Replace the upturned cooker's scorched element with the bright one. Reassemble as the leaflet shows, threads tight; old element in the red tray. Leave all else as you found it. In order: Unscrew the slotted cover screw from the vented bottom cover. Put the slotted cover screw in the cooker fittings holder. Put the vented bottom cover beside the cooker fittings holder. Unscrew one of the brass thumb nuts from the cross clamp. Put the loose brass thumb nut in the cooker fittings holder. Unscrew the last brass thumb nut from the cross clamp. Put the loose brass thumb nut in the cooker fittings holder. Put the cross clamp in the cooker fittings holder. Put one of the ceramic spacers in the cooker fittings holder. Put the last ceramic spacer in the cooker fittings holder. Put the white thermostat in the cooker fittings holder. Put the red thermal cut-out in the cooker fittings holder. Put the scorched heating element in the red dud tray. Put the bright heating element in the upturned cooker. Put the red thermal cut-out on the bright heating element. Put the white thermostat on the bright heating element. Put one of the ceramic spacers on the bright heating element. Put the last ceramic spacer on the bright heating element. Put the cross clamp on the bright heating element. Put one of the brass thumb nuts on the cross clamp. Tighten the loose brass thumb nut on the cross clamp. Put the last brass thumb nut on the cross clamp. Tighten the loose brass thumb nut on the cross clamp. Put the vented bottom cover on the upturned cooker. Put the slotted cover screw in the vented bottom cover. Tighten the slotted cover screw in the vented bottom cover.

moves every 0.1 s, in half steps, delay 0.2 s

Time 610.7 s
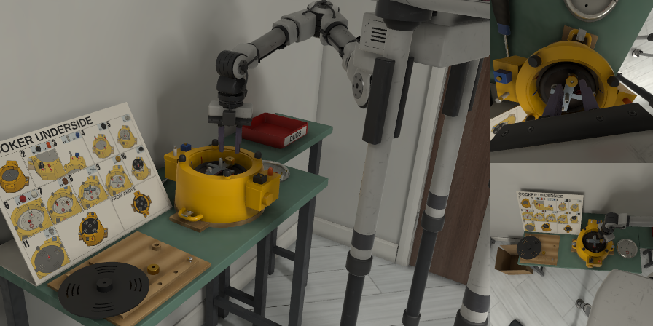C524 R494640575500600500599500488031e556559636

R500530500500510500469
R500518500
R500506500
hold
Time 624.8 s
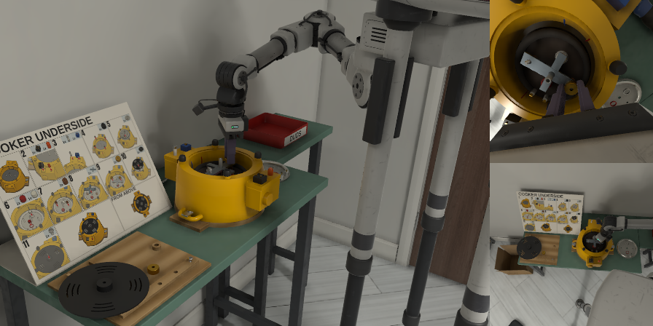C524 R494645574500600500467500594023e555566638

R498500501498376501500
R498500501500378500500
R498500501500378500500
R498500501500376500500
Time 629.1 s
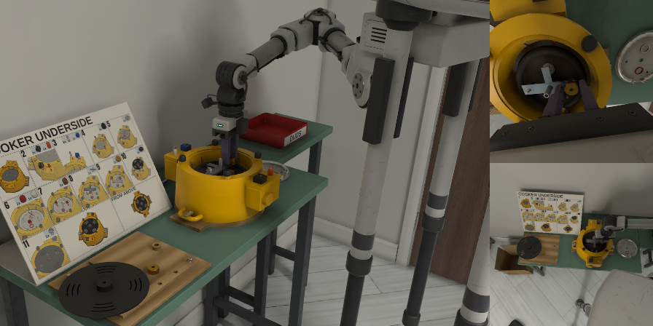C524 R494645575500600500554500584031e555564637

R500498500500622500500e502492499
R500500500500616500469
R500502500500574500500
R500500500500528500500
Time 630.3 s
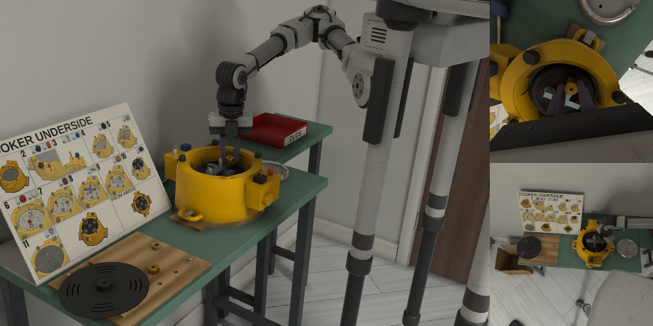C524 R494645574501600500595500533023e555562637

R498500501498374501500
R498500501500374500500
R498500501500376500500
R498500501498376501500
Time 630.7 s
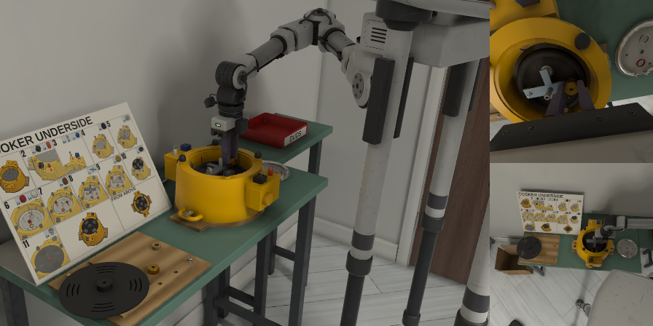C524 R494645574501600500534500594023e555565637

R498500501498376501500
R498500501498376501500
R498500501498376501500
R498500501498376501500
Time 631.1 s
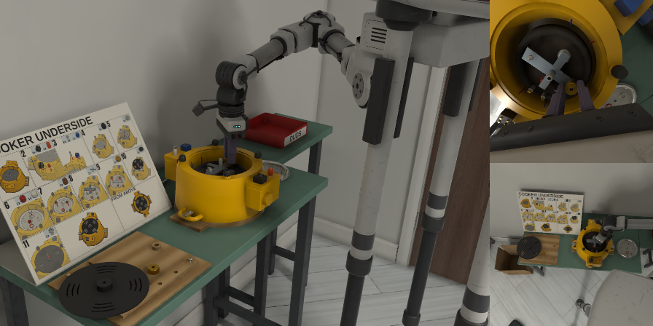C524 R494645575500600501448500586023e555566638

R498500501498376501500
R498500501498376501500
R498500501499376498500
R498500501500376500500
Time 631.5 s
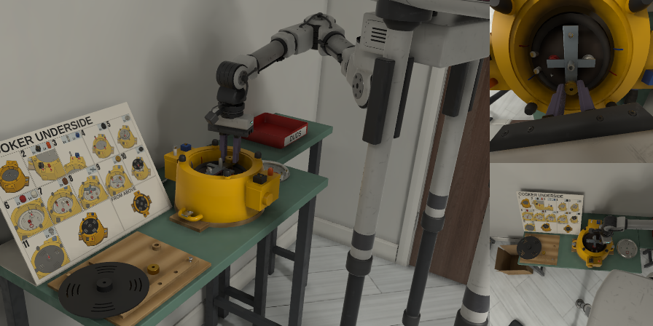C524 R494645574500600500401500514023e555568638

R498500501500376500500
R498500501500376500500
R498500501500376500500
R498500501500376500500
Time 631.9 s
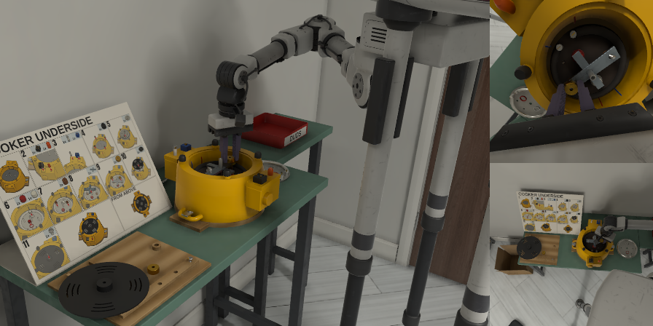C524 R494645574500600500427500432023e555569638

R498500501500376500500
R498500501500376500500
R498500501500384500510
R498500501500426500508
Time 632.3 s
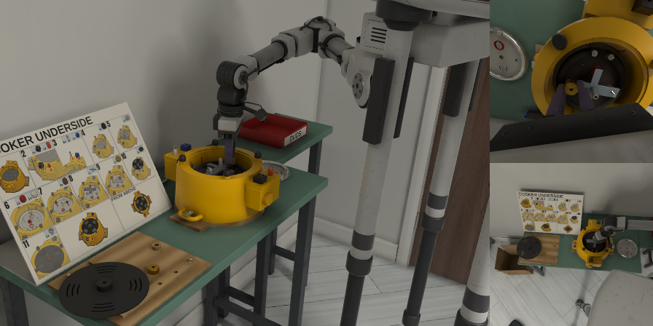C524 R494645575500600500496500400023e555570639

R498500501500470500500
hold
hold
hold
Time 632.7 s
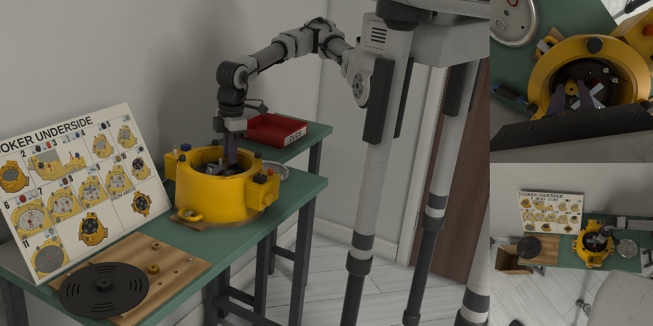C524 R494645575500600500540500408031e556571639

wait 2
R500500500500550500500
R500500500500600500500
R500500500500622500500
R500500500500622500500e500500500
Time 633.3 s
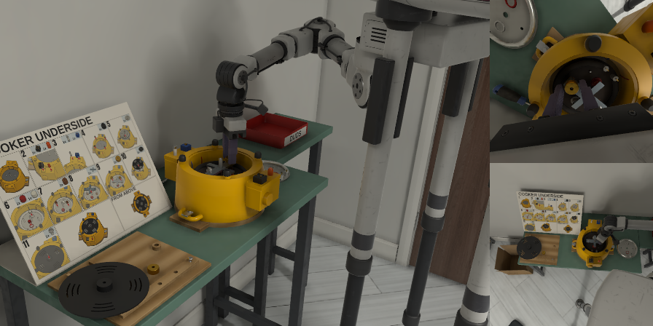C524 R494645575500600500517500402031e555570639

R500500500500622500500
R500500500500622500500
R500500500500622500500
R500500500500624500500
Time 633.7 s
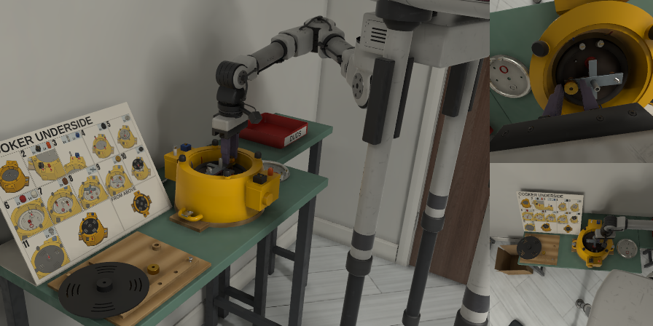C524 R494645575500600500444500417031e555570638

R500500500500624500500e500498500
R500500500500622500500
R500500500500622500500
R500500500500624500500
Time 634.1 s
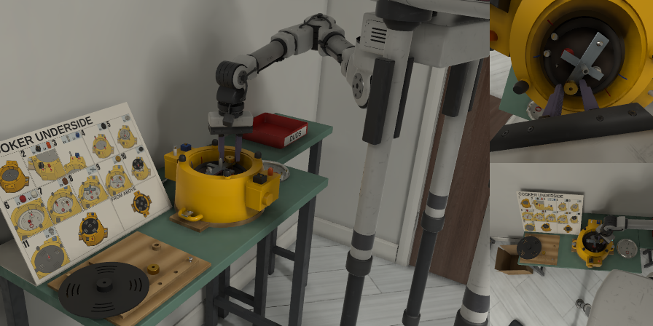C524 R494645575500600500400500503031e555568638

R499498498500624500500
R500500500500622500500e498494497
R500500500502622499500
R500500500502624499500
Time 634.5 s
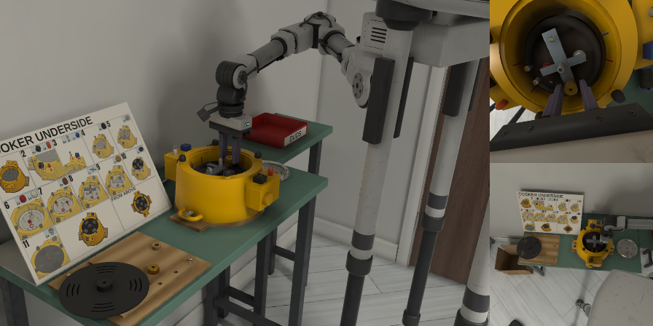C524 R494645574500600500439500579031e555566638

R500500500500624500500e503494501
R500500500500622500500
R500500500500622500500
R500500500502622499500
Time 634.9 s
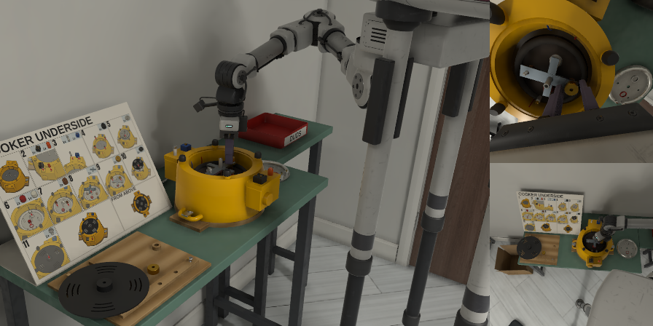C524 R494645575500600500524500597031e555565637

R502500499500622500500e501490497
R500500500500624500500
R500500500500624500500e498496497
R500500500502614499469
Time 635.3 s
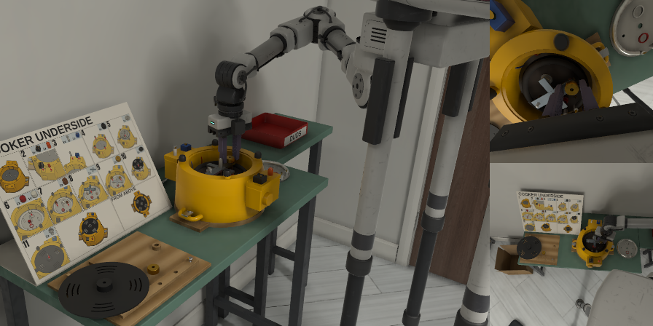C524 R494645575500600500590500544031e555562637

R500500500500572500500
R500500500500528500500
R500500500500506500500
hold
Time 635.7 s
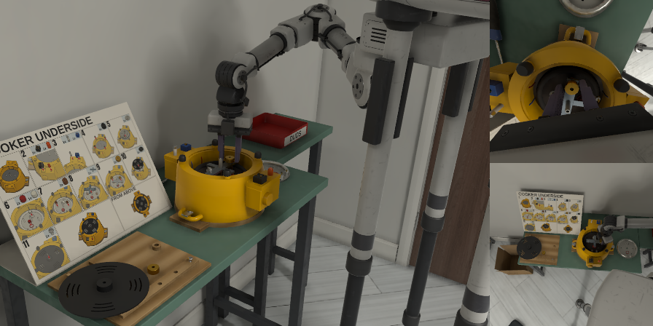C524 R494645575500600500598500479027e555561636

hold
hold
hold
R498500501500450500500
R498500501500400500500
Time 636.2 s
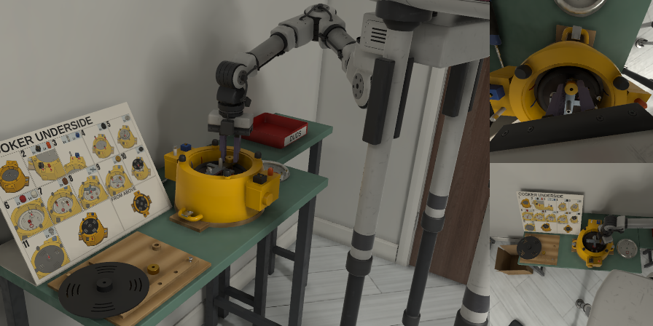C524 R494645575500600500598500478023e555561636

R498500501500378500500
R498500501500376500500
R498500501500376500500
R498500501498376501500
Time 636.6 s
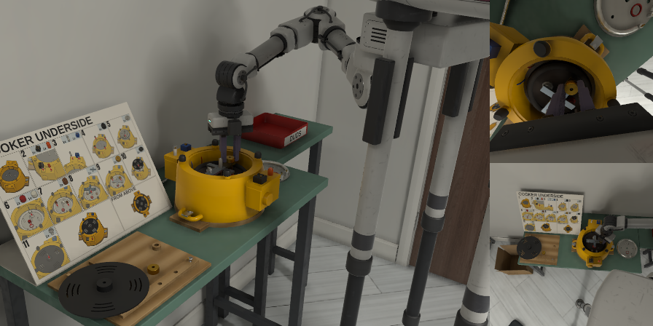C524 R494645575501600500584500554023e555563637

R498500501498376501500
R498500501498376501500
R498500501498376501500
R498500501498376501500
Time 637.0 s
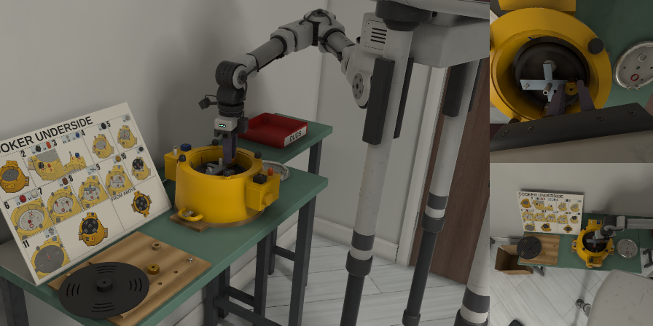C524 R494645575501600500512500599023e555565637

R498500501498376501500
R498500501498376501500
R498500501498376501500
R498500501497376499500
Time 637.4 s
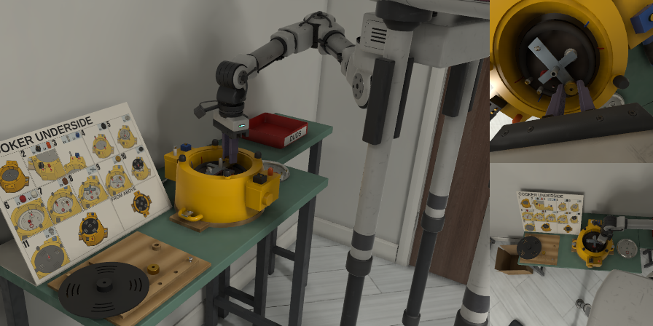C524 R494645574500600501430499571023e555567638

R498500501499376498500
R498500501500376500500
R498500501500376500500
R498500501499376498500
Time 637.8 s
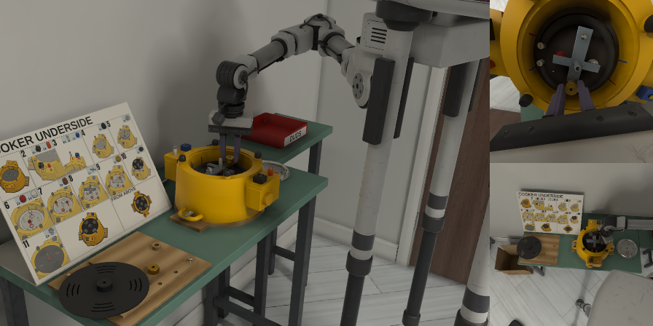C524 R494645574500600500400500490023e555569638

R498498501499376498500
R498498501500376500500
R498498501500378500500
R498498501498378501500
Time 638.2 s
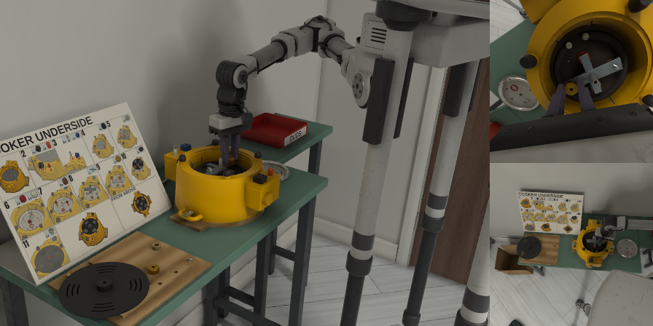C524 R494645575500600500436500423023e555570638

R498498501498378501500
R498498501500384500500
R500498500500426500500
R500498500500472500500
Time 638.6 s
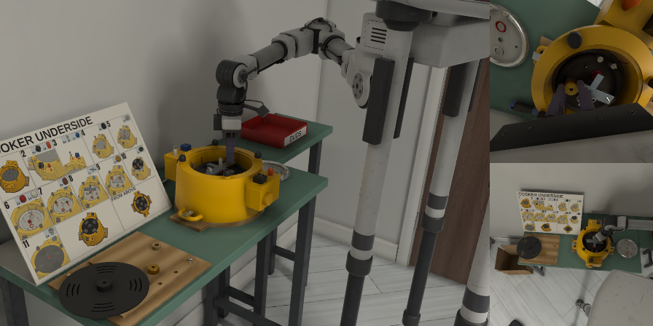C524 R494645575500600499519499402023e556571639

hold
hold
R497474495500504500500
R493452483500514500500
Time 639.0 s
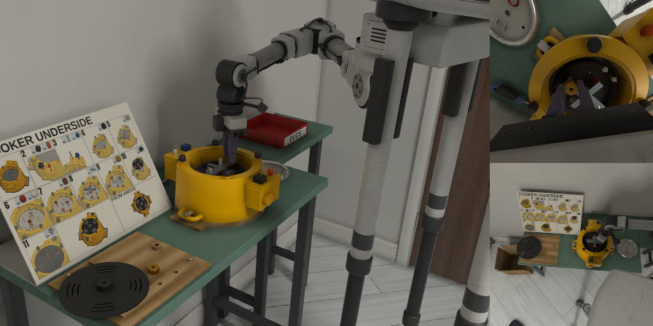C524 R494644575500600500540500408023e556571639

R481448449501542502500
R468462415500572500500
R458482393500592500500
R454500386500602500500
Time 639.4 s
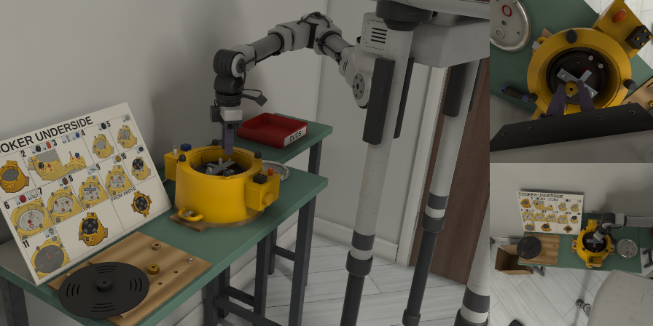C524 R490635565500600500512500401023e546565634

R454512381500606500500
R454514381498606501500
R454516381498604501500
R454516381499604503500
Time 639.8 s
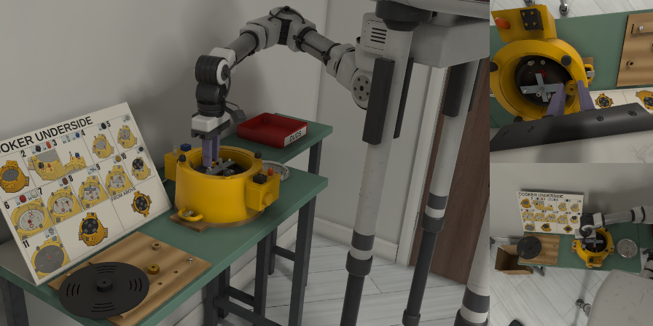C524 R482636544501600500450501414023e528562623

R454516381501606502500
R452516382498606501500
R453522384498604501500
R455534387498600501500
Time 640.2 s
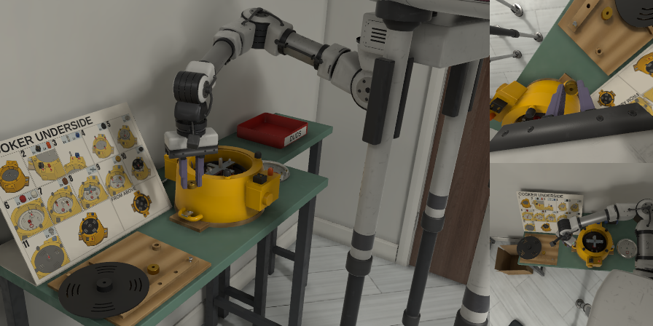C524 R471640516500600501402500481023e505561596

R460558401498588501500
R466582418498572501500e463556418
R475600447498550501500
R484606472499530503500
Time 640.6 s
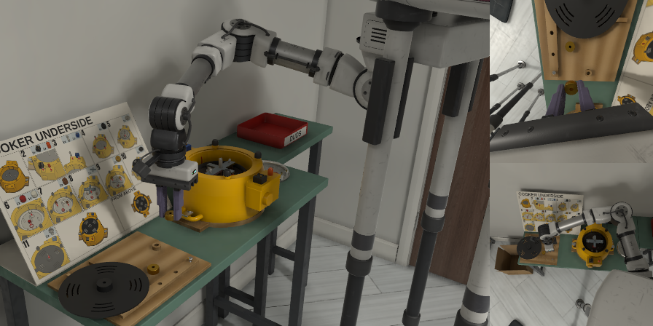C524 R463652494501600500410500543023e495568575

R491586489499514503500
R496558497
R499536503500500500500
R499524503
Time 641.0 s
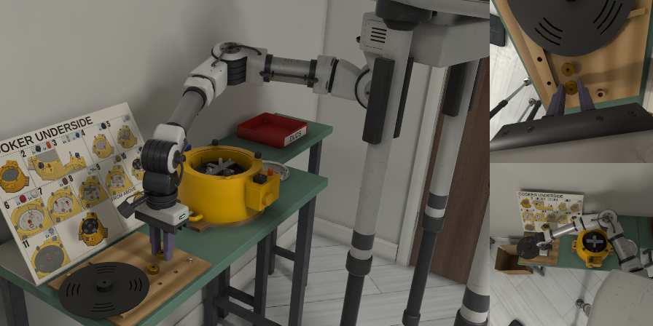C524 R461669490500600500416500555023e493579569

R500512500
hold
hold
hold
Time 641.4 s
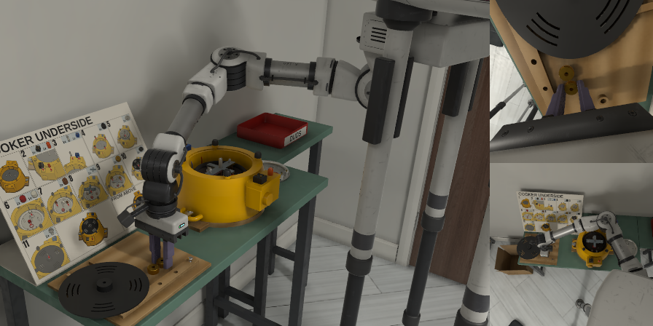C524 R461672491500600500416500555023e492580568

R502504499
hold
hold
R500506500500500500510
R500506500500500500507
hold
R502502499
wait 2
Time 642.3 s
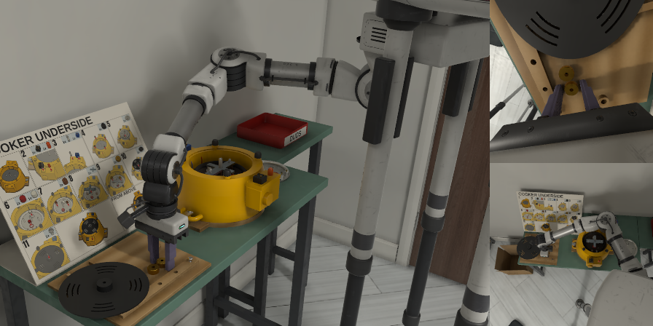C524 R461673491500600500416500555033e492581568

hold
hold
R500478500
R502450503
R504416511
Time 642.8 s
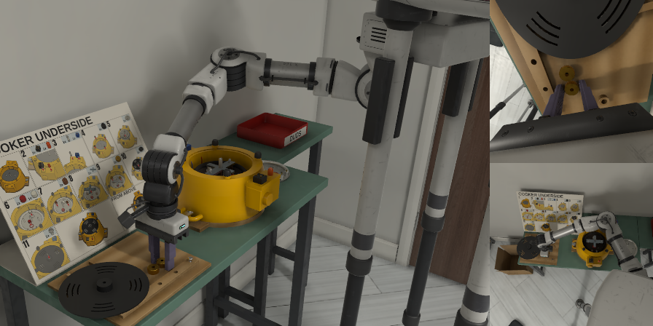C524 R461673490500600500416500555030e492580568

R510396526
R519394551
R530406577
R539430602
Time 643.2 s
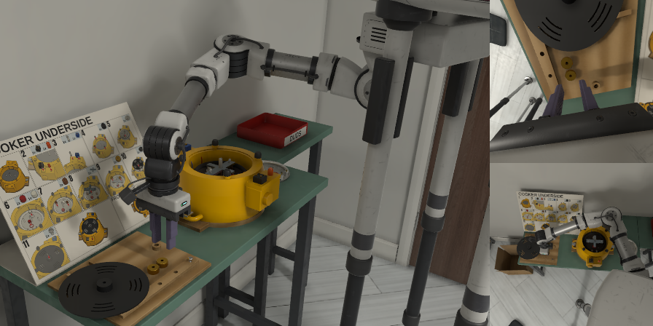C524 R462654494499600500416499555030e496568577

R544452615501500497500
R546470623
R546478628
R548484627
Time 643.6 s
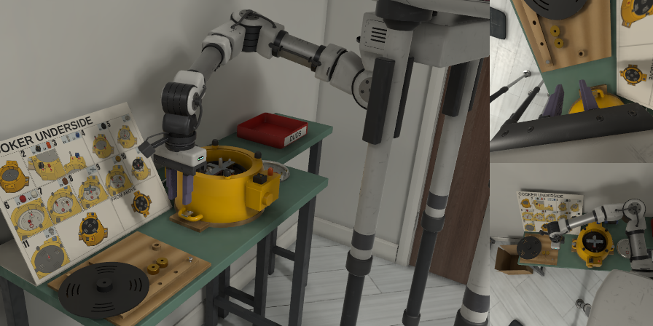C524 R470640515499600500416500555030e507558598

R548484627
R548486627e603508598
R548490627e610524594
R546500623e611522580
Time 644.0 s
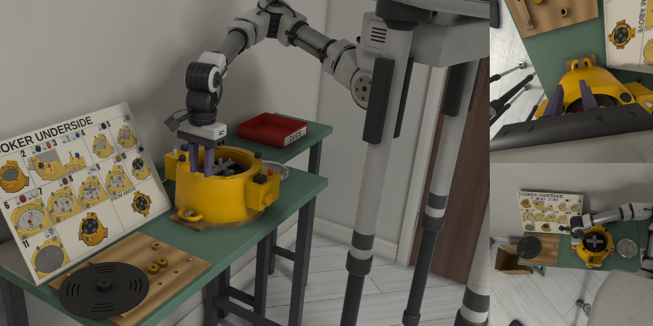C524 R480636542499600500416500555030e527556620

R542512616
R531528584
R516540546
R505528518
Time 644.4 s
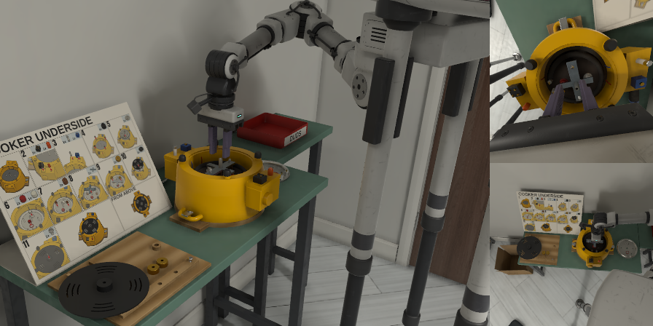C524 R490637567499600500416500555030e549560634

hold
R500500500
hold
R500502500
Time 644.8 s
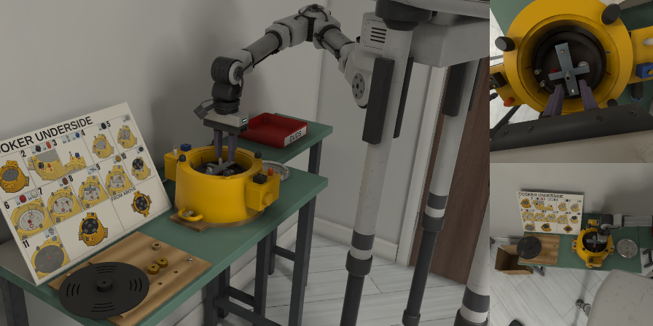C524 R491641570500600500416500555030e550561635

hold
hold
hold
R500512500
R501526502
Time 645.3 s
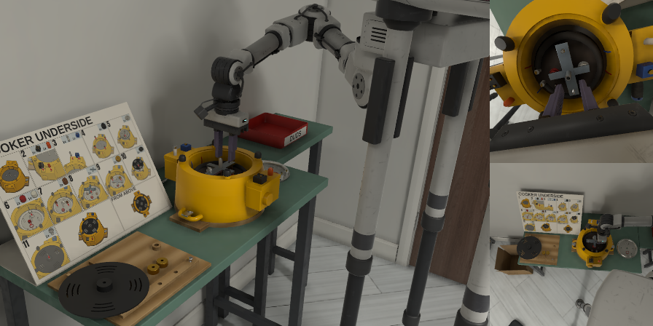C524 R491642570500600500416500555030e550561635

R501532502
R500528500
R499516498
hold
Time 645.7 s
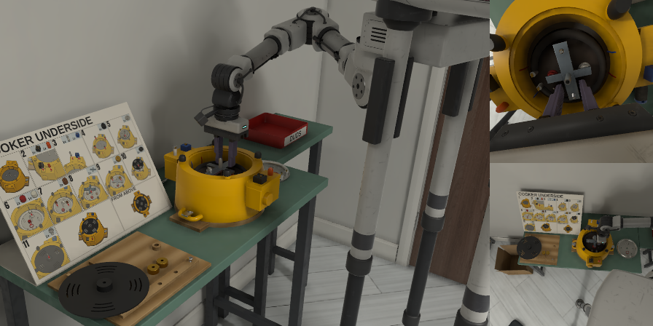C524 R491647570500600500416500555030e549563635

hold
R501500502500500500469
hold
R500500500
hold
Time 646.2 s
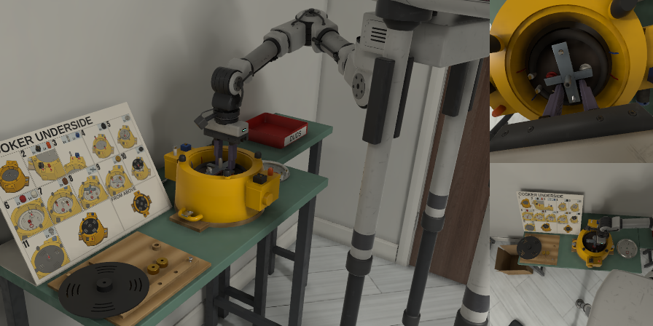C524 R491648570500600500416500555030e549564635

hold
hold
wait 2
R500476500
R499452498
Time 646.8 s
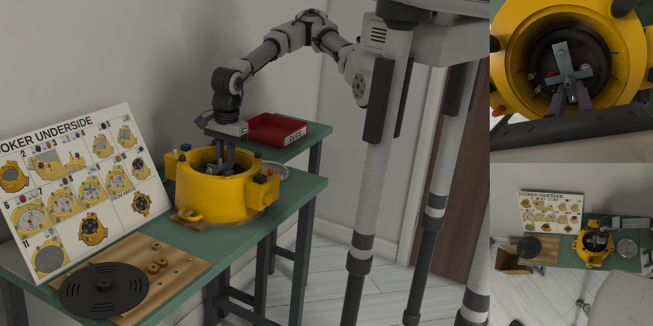C524 R491648570500600500416500555020e549564635

R498436497
R490434487
R464442456
R439458424
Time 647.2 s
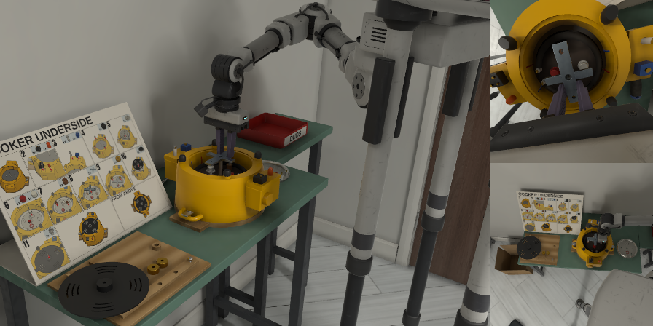C524 R490636569500600500416500555020e550558634

R423480403
R417498397
R416506396
R414506395
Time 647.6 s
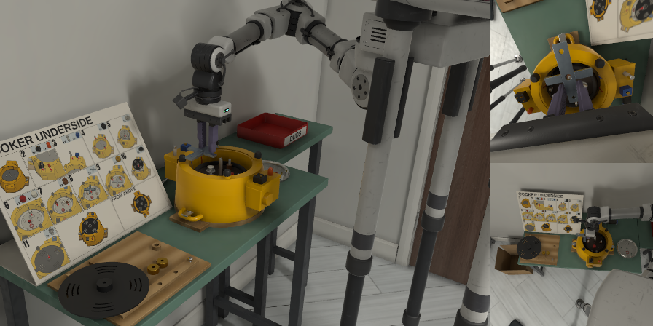C524 R478631554501600500416500555020e535556626

R414506395
R415510394
R419528401
R425550411499500503500
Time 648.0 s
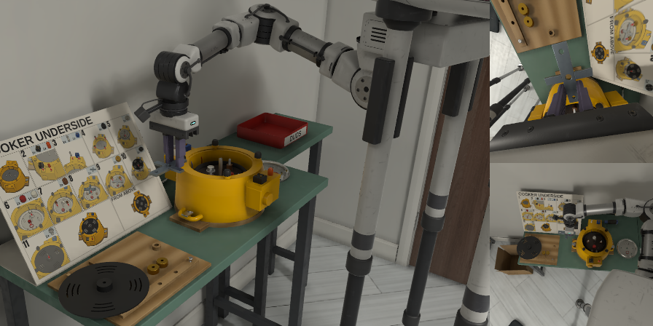C524 R460633532501600500416501555020e513559607

R441584432
R458612454
R476626477
R487622489
